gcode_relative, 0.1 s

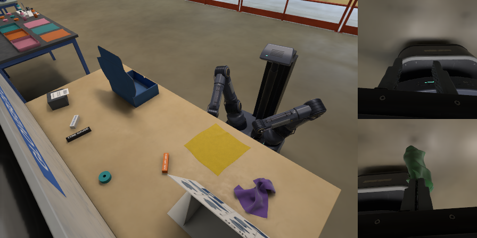R 368 -209 489, 0 0 -100, 0 -100 0, 2. L 345 104 535, 0 0 -100, -10 -99 0, 47. Base. Camera 1261 310 1675, -52 -49 -70, -64 77 -6

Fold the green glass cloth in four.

T1 G91 G1 X-0.9 Y0.6 Z10.2 A0.0 B0.0 C0.0 S0.0
